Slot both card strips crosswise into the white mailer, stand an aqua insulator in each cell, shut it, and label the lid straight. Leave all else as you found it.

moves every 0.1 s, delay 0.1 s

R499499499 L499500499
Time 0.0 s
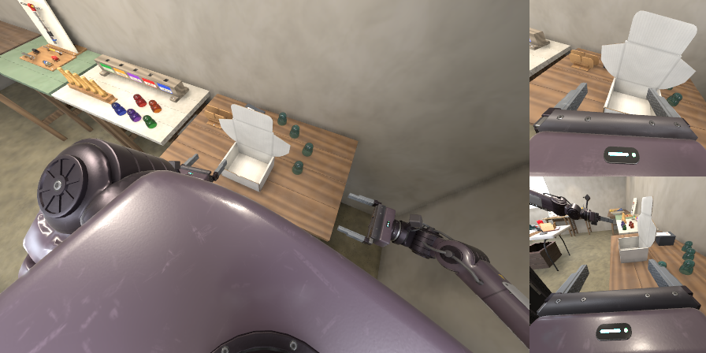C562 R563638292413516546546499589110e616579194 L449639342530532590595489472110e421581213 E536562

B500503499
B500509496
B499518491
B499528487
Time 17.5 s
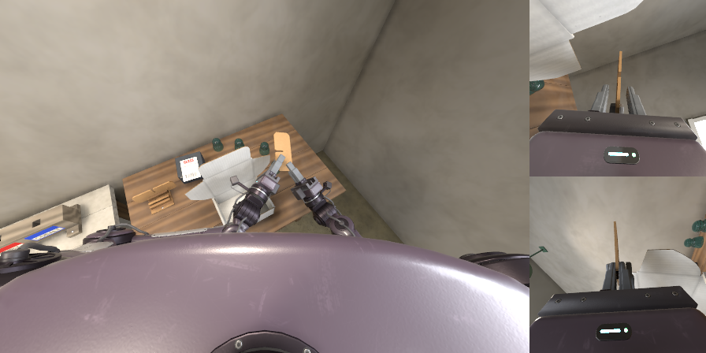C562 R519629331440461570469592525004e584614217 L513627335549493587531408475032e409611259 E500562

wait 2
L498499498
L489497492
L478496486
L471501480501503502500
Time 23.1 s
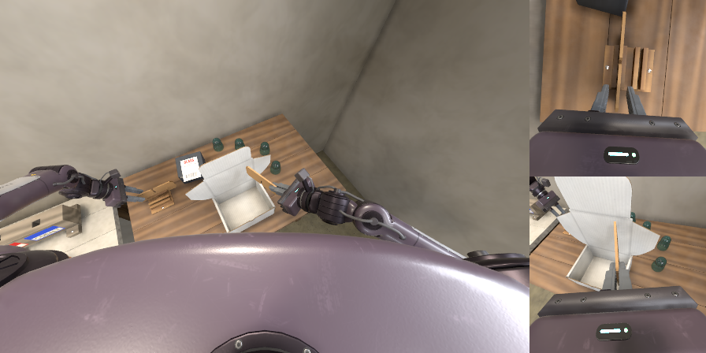C562 R506633311436557551563500578004e616594233 L366680320537591520549500413032e374566256 E500562

L501499499501500500468
R501500499
hold
hold
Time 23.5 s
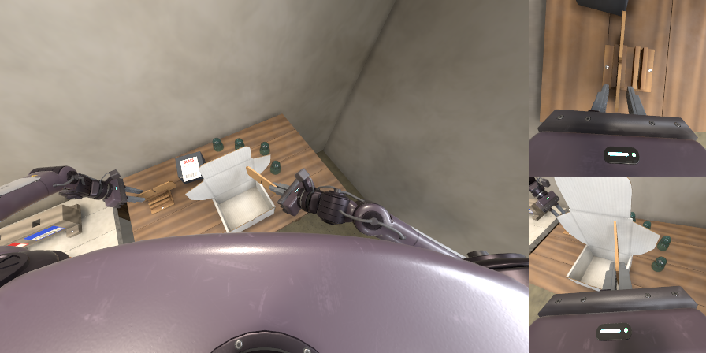C562 R506633311436557551563500578004e616594233 L366680320537590521549500413031e374566256 E500562

hold
hold
hold
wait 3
L501487499
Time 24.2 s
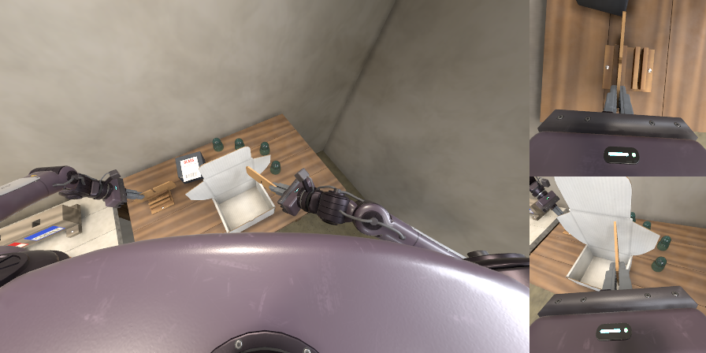C562 R506633311436557551563500578004e616594233 L366680320537590521549500413004e374566256 E500562

L502475497
L506470488499499499500
L512470479498499498500
L519473468497500496500
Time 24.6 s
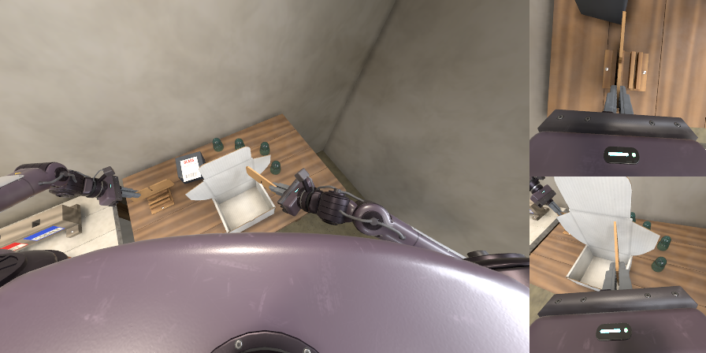C562 R506633311436557551563500578004e616594233 L368670317537590521550499413004e370557247 E500562

L525477459496500495500
L530479456495499495500
L533480458495499495500
L537482460495500496500
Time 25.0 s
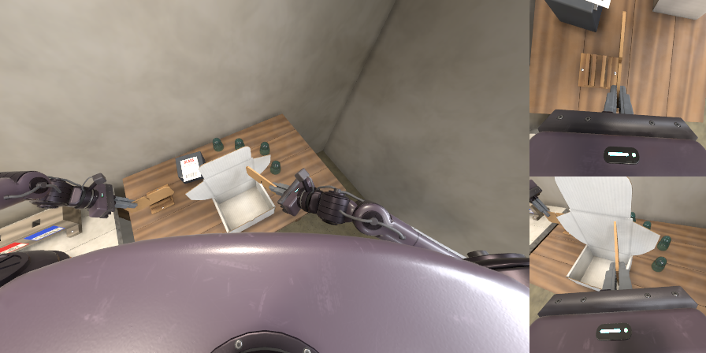C562 R506633311436557551563500578004e616594233 L379660300543589515550491414004e369544234 E500562

L540485463495500496500
L544489466495499497500
L546492470496499498500e504490485
L549494477496499498500
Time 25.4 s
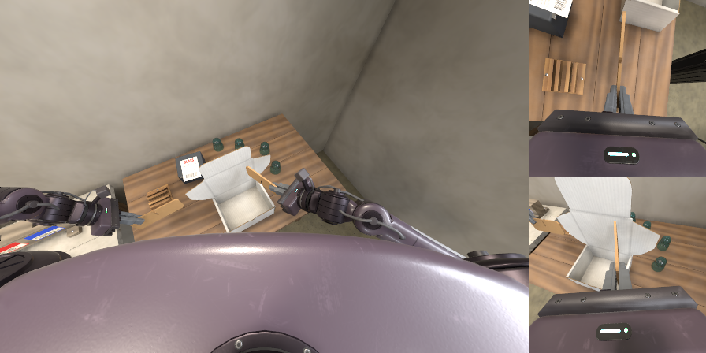C562 R506633311436557551563500578004e615594233 L397655285547588509551482416004e371536226 E500562

L551495483497498499500
L553497490498497500500
L554498498499496501500
L554499505500496501500
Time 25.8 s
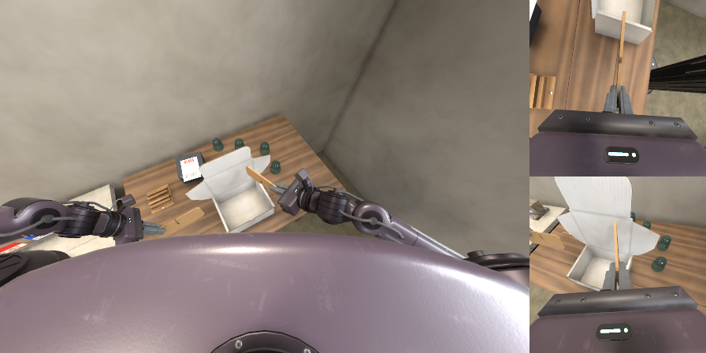C562 R505634311436557551563500578004e615594234 L420653279547588508554478418004e370536226 E500562

L553499510500496502500
L552499514501495502500
L551500517502494503500
L550500520503494503500
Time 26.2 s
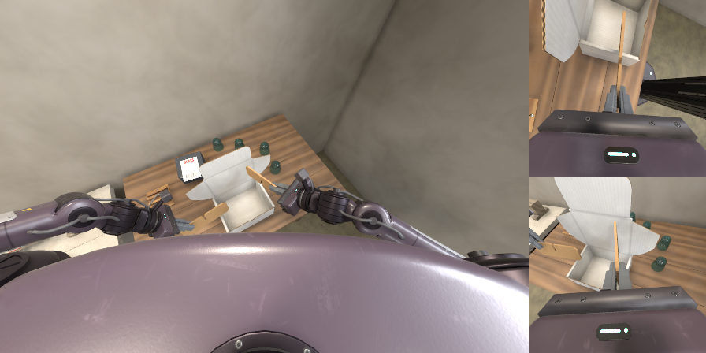C562 R505634311436557551563500578004e615594233 L443653284544589511560480423004e369548238 E500562

L549500522504494503500
L546500522504494504500
L543500521504494504500e516536547
L540501520504494503500
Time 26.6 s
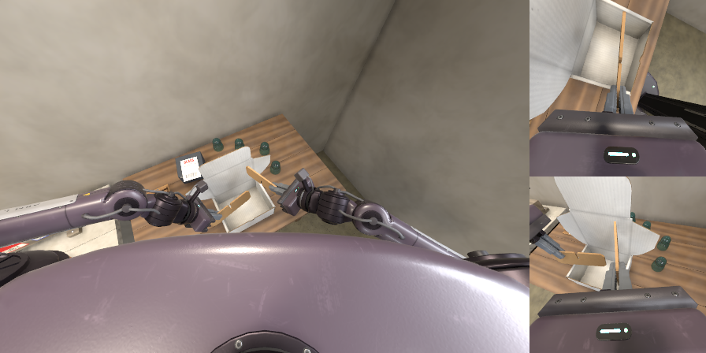C562 R505633311436557551563500578004e615594233 L464654294538591520568488428004e373565257 E500562

L539501520504494503500
L539501520504494504500
L537500519505494504500
L531499516504495503500
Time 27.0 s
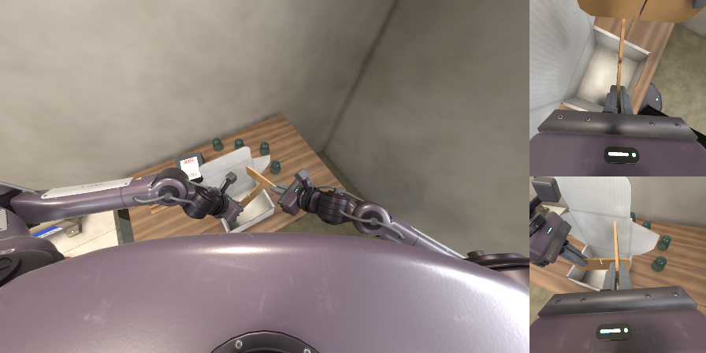C562 R505633311436557551563500578004e615594233 L481654303530591529575496434004e387579276 E500562

L522500511503496502500
L511500505
L503499500
hold
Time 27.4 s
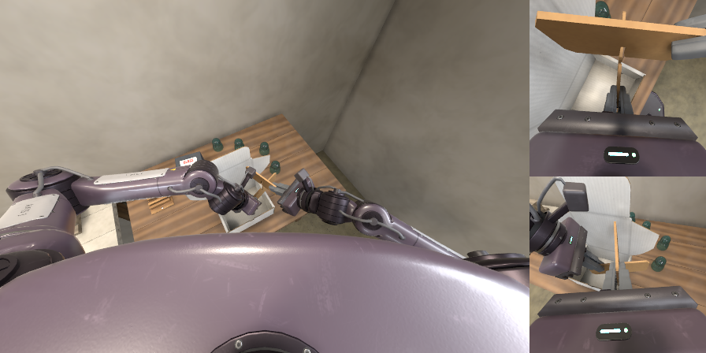C562 R505633311436557551563500578004e615594233 L489654308527591533578500437004e394583281 E500562

hold
hold
hold
L499500499
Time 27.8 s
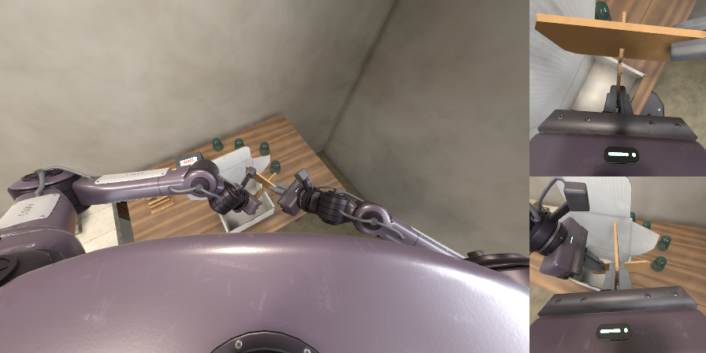C562 R505633311436557551563500578004e615594233 L489654308527590533578500437004e394583281 E500562

L498501499
hold
hold
hold
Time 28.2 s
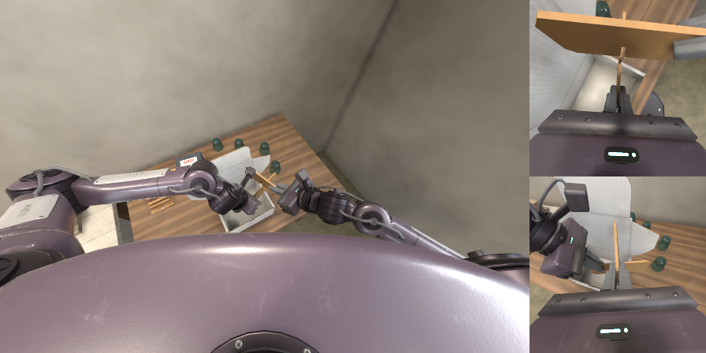C562 R505633311436557551563500578004e615594233 L489655308527590533578500437004e394583281 E500562

R500506499
R500513499
R499514498
R499511498
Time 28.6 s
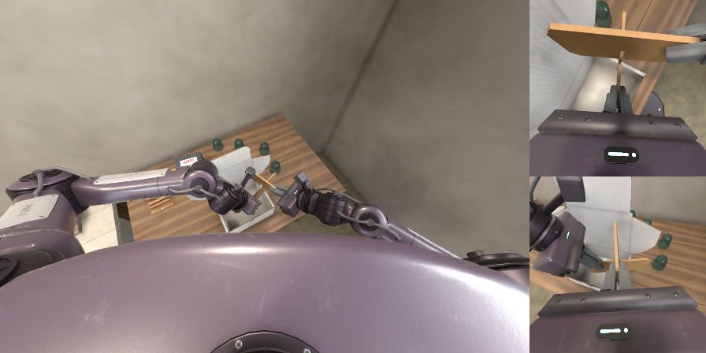C562 R505638311436557551563500578004e614595232 L489655308527590533578500437004e393583281 E500562

R500511499
R500513499
R500513499
R500512499
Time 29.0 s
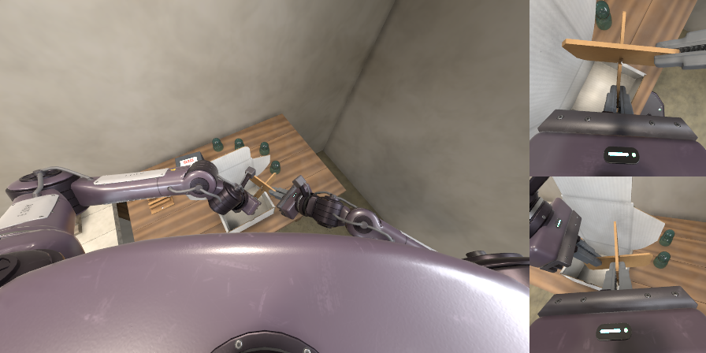C562 R505643311436557551563500578004e613597231 L489655308527590533578500437004e393583281 E500562

R500511499
R500510498
R500511498
R500513499
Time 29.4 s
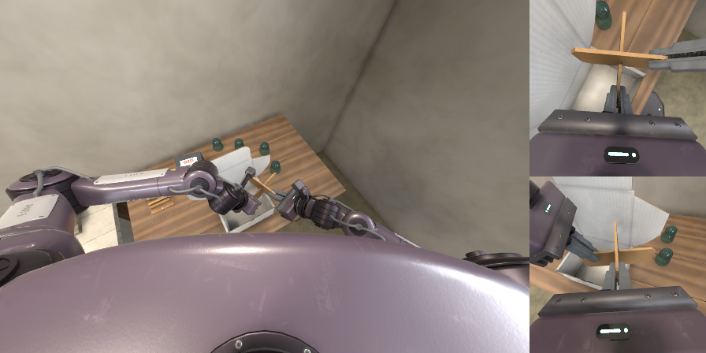C562 R505649311436557551562500578004e611598230 L489655308527591533578500437004e393583281 E500562

R500514500
R500513499
R500508499
R500502499
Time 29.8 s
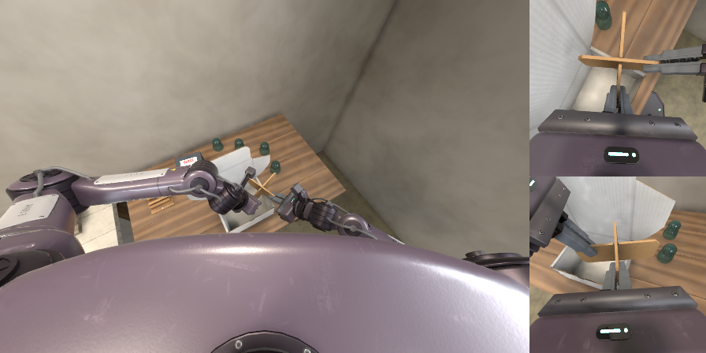C562 R505654311436557551562500578004e610599230 L489655308527590533578500437004e394583281 E500562

hold
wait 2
R500499499501501500500
R499499499
hold
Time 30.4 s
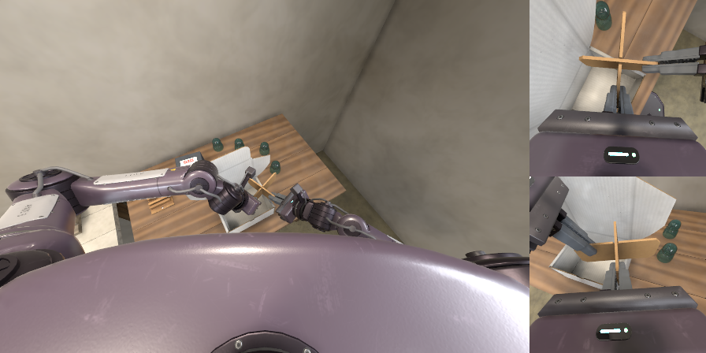C562 R505654311436557552563500578004e610599229 L489655308527590533578500437004e393583281 E500562

hold
R500499499
hold
R500499499500500500524
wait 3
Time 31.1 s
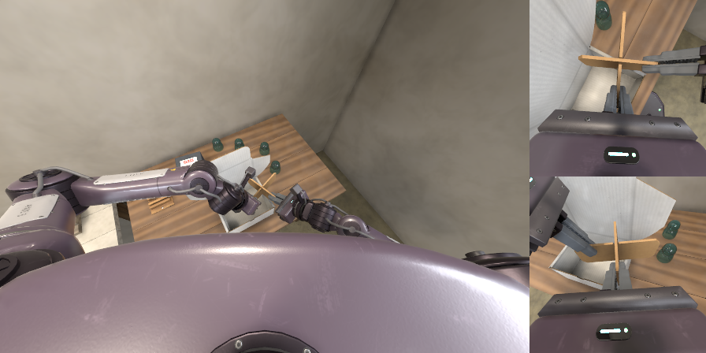C562 R505654311436557552563500578004e610599229 L489655308527590533578500437004e393583281 E500562

hold
L500499499
hold
hold
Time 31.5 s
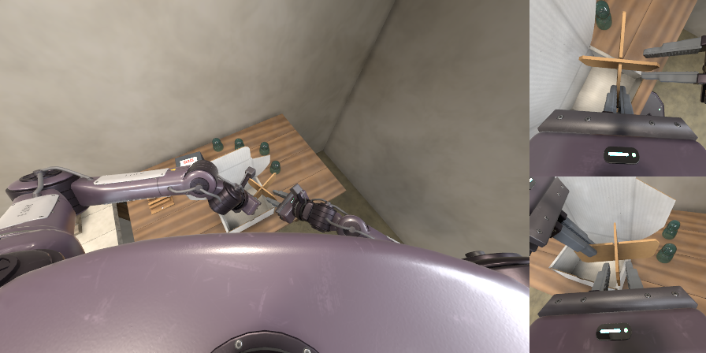C562 R505654311436557552563500578028e610599229 L489655308527591533578500437004e393583281 E500562

hold
hold
R501498498
R505489495e506493497
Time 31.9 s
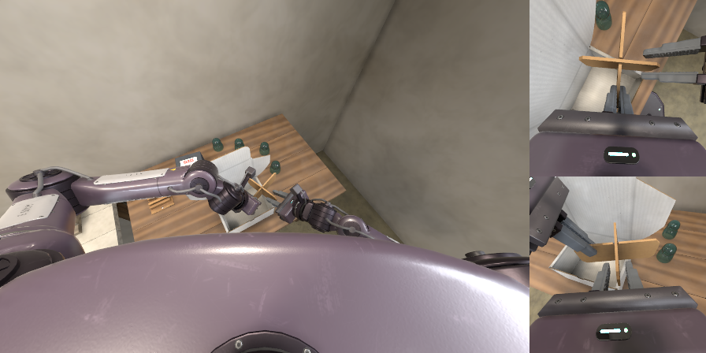C562 R505653310436557552563500578028e610599229 L489655308527590533578500437004e394583281 E500562

R510480492500500500540e513485496 L499499499500501500500
R515474494500499502540e519476501 L493499497500505500500
R517472502501497506540e522472506 L486498495500509500500
R517477518501495511540 L475497492500513500500
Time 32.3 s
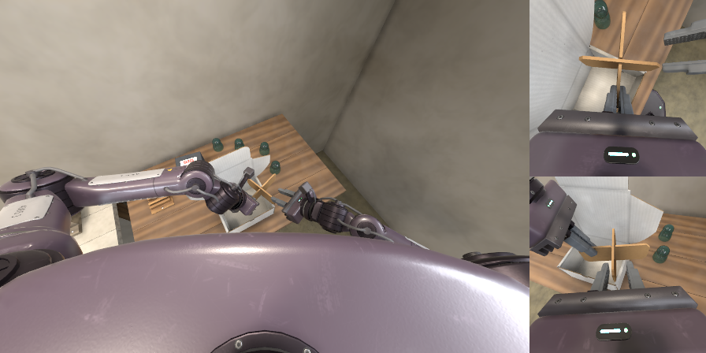C562 R511643309433554551561502579045e618589229 L486654307529591531573500432004e389580279 E500562

R516482533501493514530 L466497488501517499500
R516487541500491514500 L463502487501518499500
R516492544499489512500 L464508488500516499500
R515500545497487509500 L473515495500511500500
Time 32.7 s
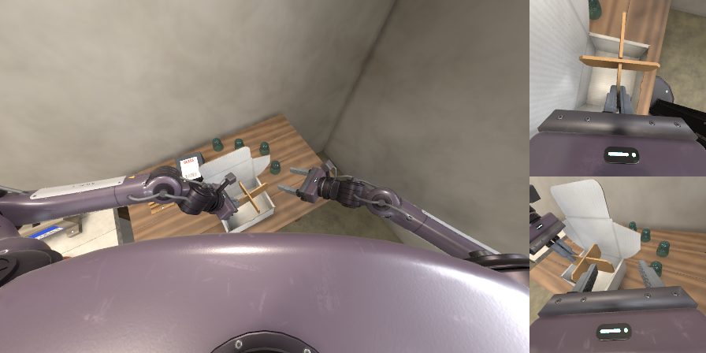C562 R519638327417539541549513586075e619589239 L471656302537590523554500416004e376569264 E500562

R513507543496485505500 L484521502500506500500
R509514539495485499500 L493525504
R505519534495485494500 L497528503
R501522527497485491500 L499529500
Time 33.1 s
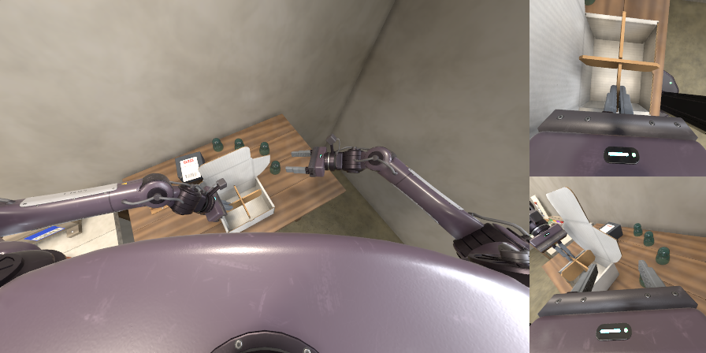C562 R522644344410541517528521594075e610593263 L466667303538590521549499413004e376571261 E500562

R499523522498487488500 L499528499501500500500
R498523518499488486500 L499525498
R497523515500489485500 L500521498
R496522512502491484500 L500516499
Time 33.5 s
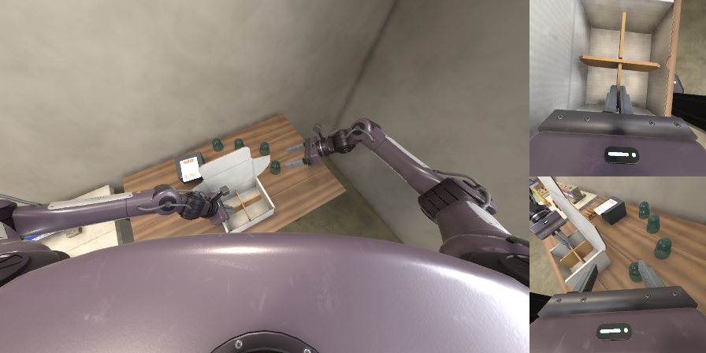C562 R522655353418558500513519597075e598589284 L466678303538590521549500413004e379576262 E500562

R495521510503492484500 L500511499500500500521
R495520508504493484500 L500505499
R495518508506494484500
R495515506507495484500
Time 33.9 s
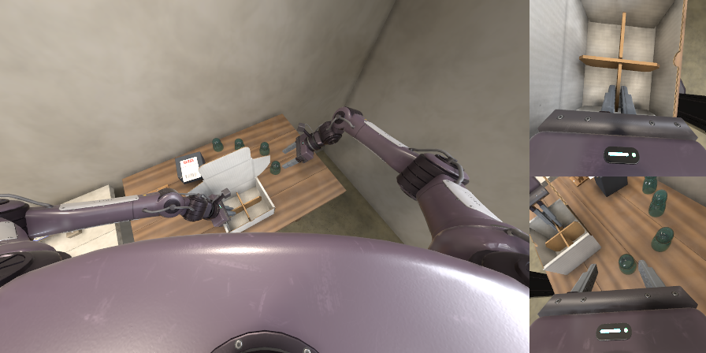C562 R519664357435576495505510599075e588585294 L466681303538590521549500413024e380578263 E500562

R495513505507496486500
R496509503506497489500
R497506502505498492500
hold
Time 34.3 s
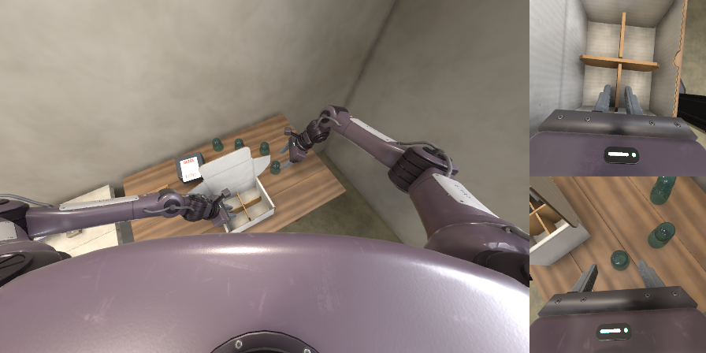C562 R518669359449586500501501600075e584584296 L466681303538590521549500413025e380578263 E500562

R500500499501500499500
R501499499
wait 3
R501500498
L501499499
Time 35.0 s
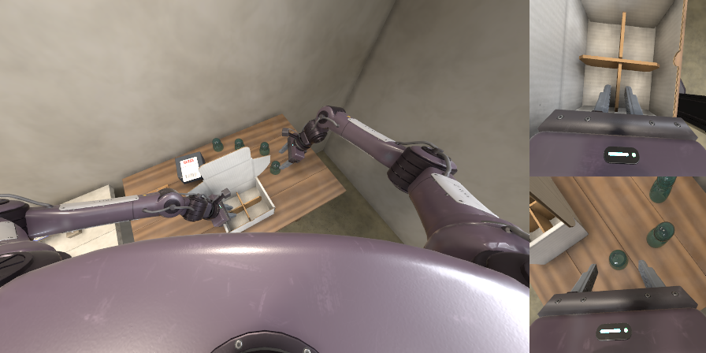C562 R517669359450587501501500600075e584584296 L466681303538590521549500413025e380578263 E500562

hold
hold
hold
L501485499e497492502
L501471497500500500540e493485499
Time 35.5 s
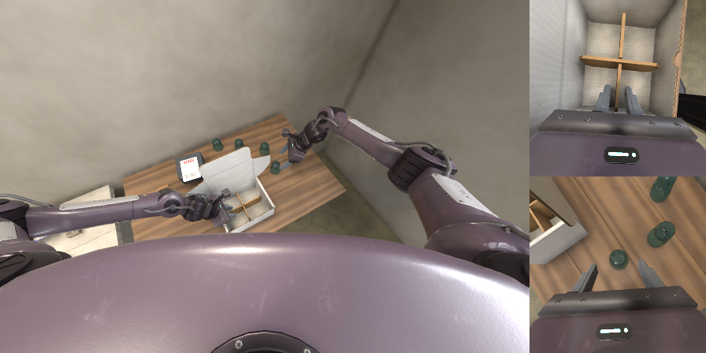C562 R518669359450587501501500600075e585584296 L466680303538590521549500413025e379576263 E500562

L502462489501499499540e489481492
L502459480501497497540
L489462476502493493540
L475468477504490489540
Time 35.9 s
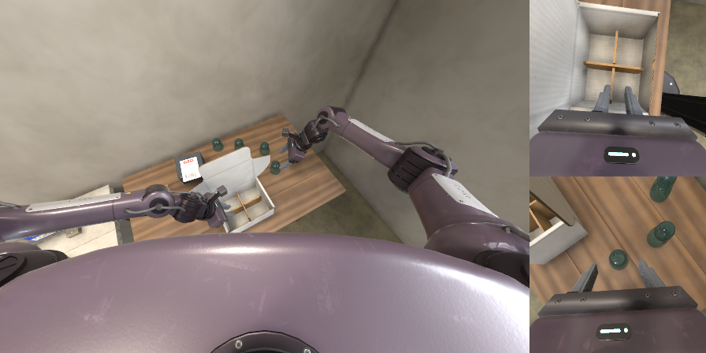C562 R517669359450587501501500600075e585584296 L466663297540588524552499415031e372565253 E500562

L466471478505488488537
R500499498 L462472479504488488500
L460473482503489490500
L458474484503490492500
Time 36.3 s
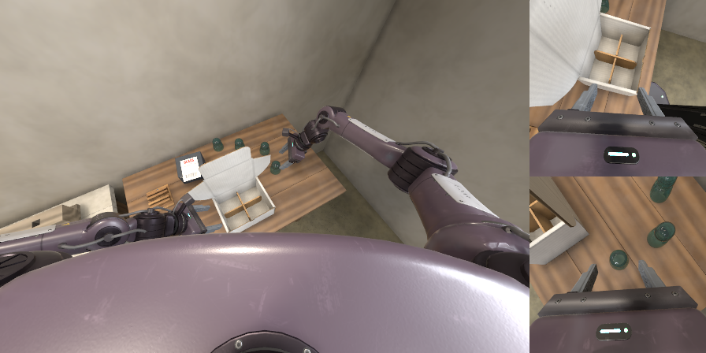C562 R518669360450587501501500600075e585584297 L451651288549579536566493425075e369541231 E500562

L455477487502491494500
L452479489500493495500
L449483494499494498500e516468473
L448487500499494501500e514478479
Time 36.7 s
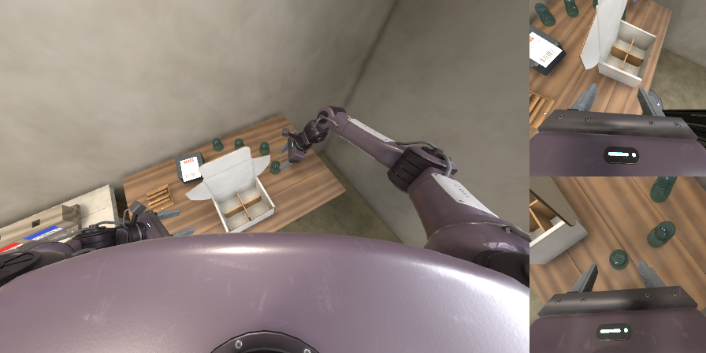C562 R518669360450587501501500600075e584584297 L430641283551574544574489434075e376522217 E500562

L450489510497495503500e509487488
L455490521496496505500
L465491534496497508500
L476492543496497510500
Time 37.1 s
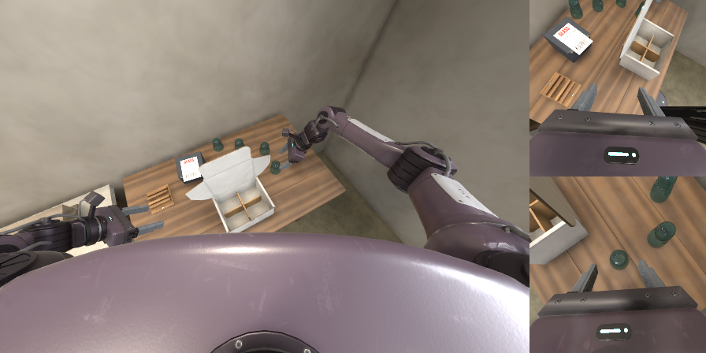C562 R518669360450587501501500600075e585584297 L409636290543579544579490440075e378519215 E500562

L489493549496497510500
L500494550497497510500
L508497550497497510500
L512499550498497509500
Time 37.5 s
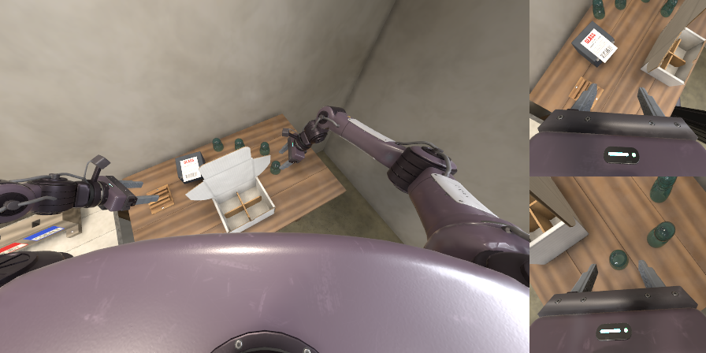C562 R518669360450587501501500600075e585584296 L405634312529587540582499443075e372531225 E500562

L515503549499496508500
L517506548499495507500
L519509547499495506500
L520512545500494506500
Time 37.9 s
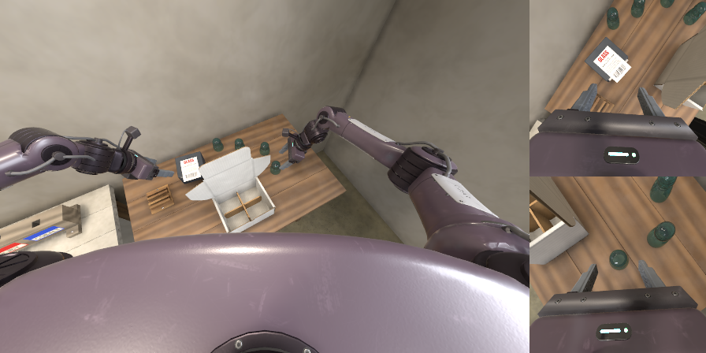C562 R518669359450587501501500600075e585584296 L412636334517590539586507449075e370553245 E500562

L521516544500493504500e516541550
L521519542501492503500e521534548
L521521542502490502500e525533543
L521524539502489500500
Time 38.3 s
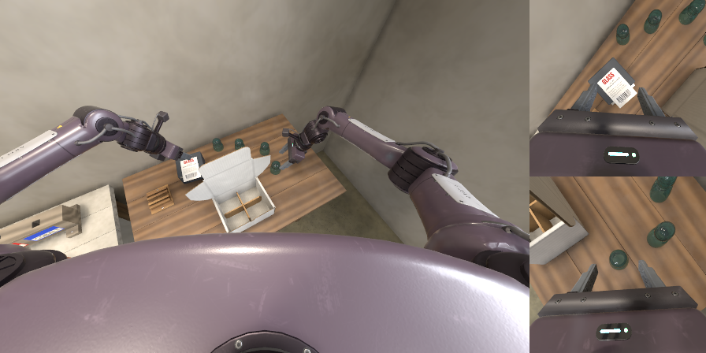C562 R518669359450587501501500600075e585584296 L420644354507591541591512459075e378569265 E500562

L519524537502489498500
R500501498 L517524534503489497500
R496509499 L516524531503489497500
R491517499 L515525530503488496500
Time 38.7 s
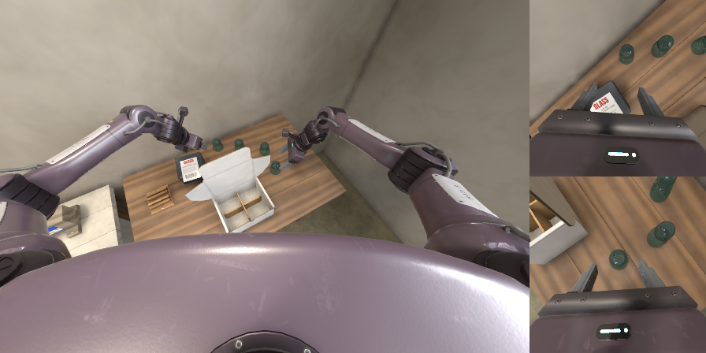C562 R517670359450587501501500600075e583585296 L428655371503590544596509475075e389579277 E500562

R489520499 L515525531504487494500
R489519499e480500508 L514525529504488494500
R490517499e481497508 L511521523503490495500
R492513500e482499507 L508514516503493497500
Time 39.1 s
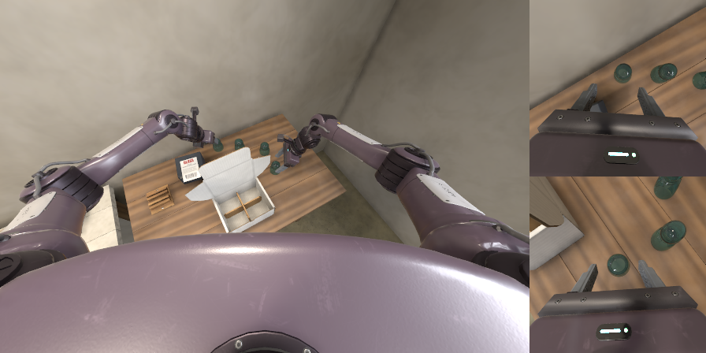C563 R512679359450587500501500600075e576585298 L435666384501588548600502494075e401586285 E500562

R496507498e487500504 L503507508502496499500
hold
R501499498
R500500498500500500460
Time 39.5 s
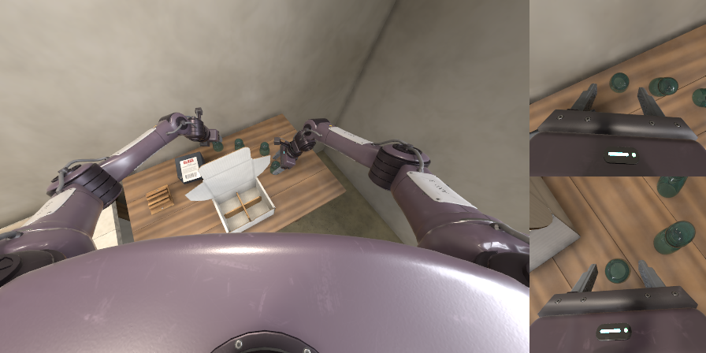C563 R511682359450587501501500600075e574585299 L436669388500587550600500499075e404587286 E500562

R500499498500500500460
R501499498500500500460
R501499498 L501499499
R501499498500500500463
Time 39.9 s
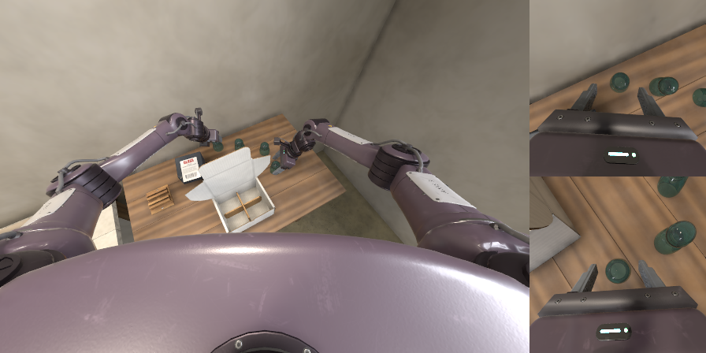C563 R511682359450587501501500600064e574585299 L436669388500587550600500499075e404587286 E500562

hold
hold
hold
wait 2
R501486496500501500500
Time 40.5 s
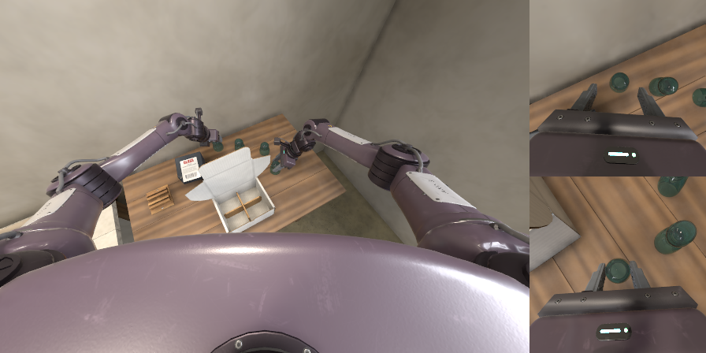C563 R511682359450587500501500600043e574585299 L436669388500587550600500499075e404587286 E500562

R503475491500503500500
R507474480500508500500
R510479469500512501500
R508477465500515501500
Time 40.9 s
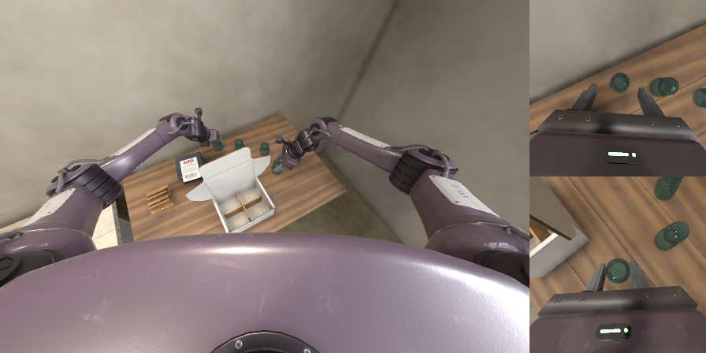C563 R513672351451587506513500599043e591585291 L436669388500587550600500499075e404587286 E500562

R501473465500517501500
R493471467500517500500
R487472471500517500500
R482473474500518500500
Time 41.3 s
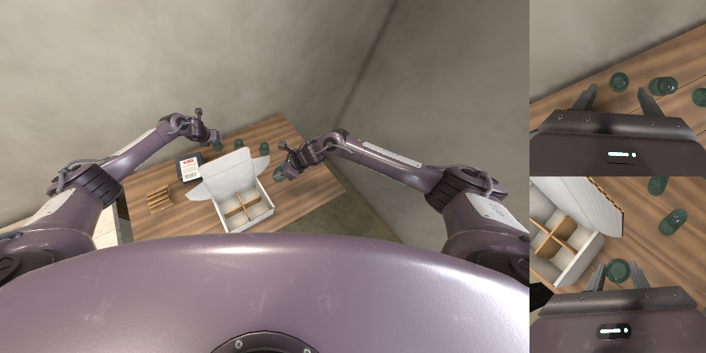C562 R511660338454587520539500592043e603585282 L435669388500587550600500499075e404587286 E500562

R479476477500518501500
R476480480500518501500
R474484482500518500500
R472490483500518500500
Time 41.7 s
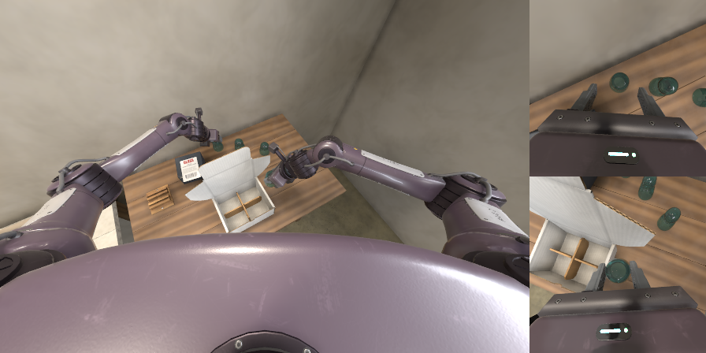C562 R501652329461587532563500578043e600589282 L436669388500587550600500499075e404587286 E500562

R471497485500518500500
R471504486500517500500
R473510488500517500500
R478512490500514500500
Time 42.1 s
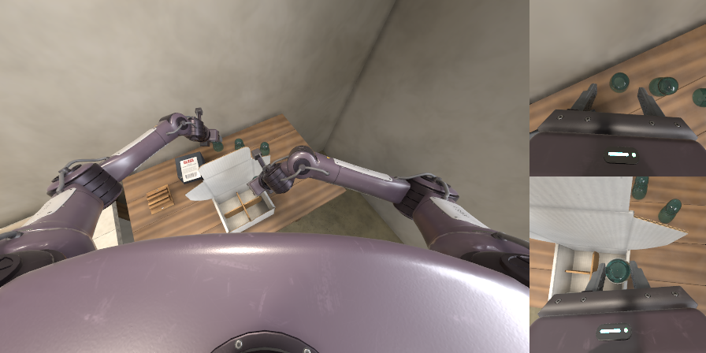C562 R489653323471587541582500558043e586597284 L436669388500587550600500499075e404587286 E500562

R484511492500510500500
R491506495500506500500
R498502497
hold
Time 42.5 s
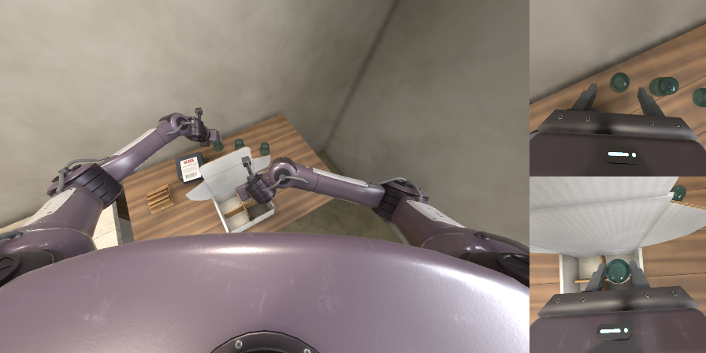C562 R484657321476587543587500549043e580601284 L436669388500587550600500499075e404587286 E500562

hold
hold
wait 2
R501498500
hold
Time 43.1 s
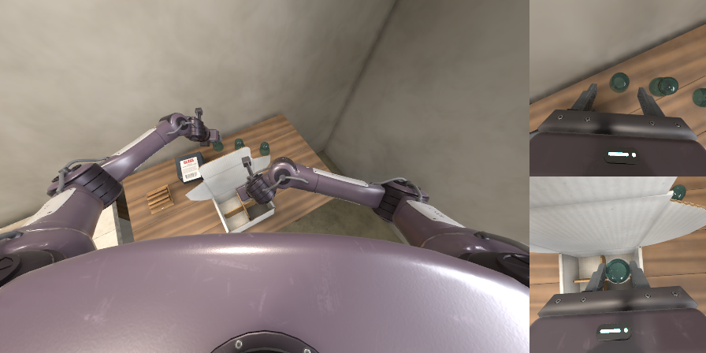C562 R484657321476587543587500549043e580601284 L436669388500587550600500499075e404587286 E500562

hold
R500501500500501500500
R499509504
R497517507500501501500
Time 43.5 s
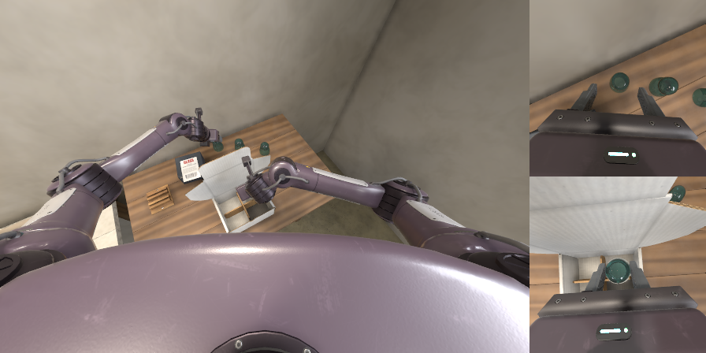C562 R483658322476587543587500549043e580600285 L436669388500587550600500499075e404587286 E500562

R498522507
R499525504 L501500500
R500527501 L503508504
R501527499 L505517509501500499500
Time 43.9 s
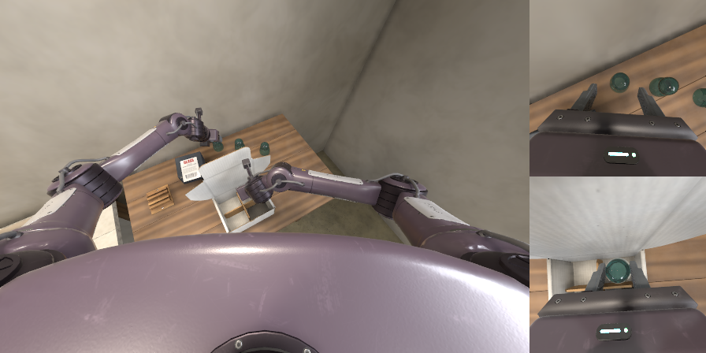C562 R482669325476587544588500548043e579599287 L436670389500587550600500499075e406588287 E500562

R502524499 L504520511
R501520499 L502518510
R501515499 L502516509
R501509498 L501514508
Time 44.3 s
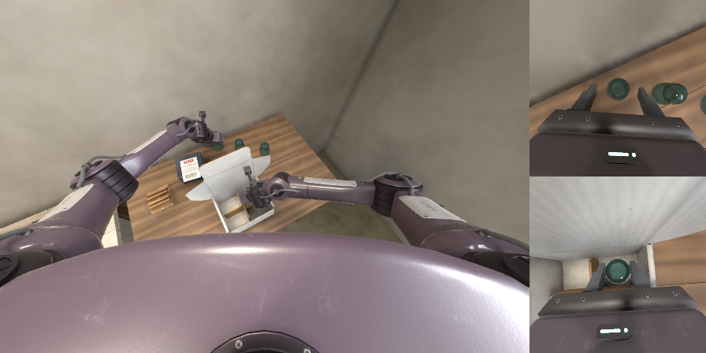C562 R482679325476587544588500548043e577599287 L437679394501586550600499499075e415589292 E500562

R501504498 L501507504
L501501500
hold
R500499499500500500510 L500498497500500501460
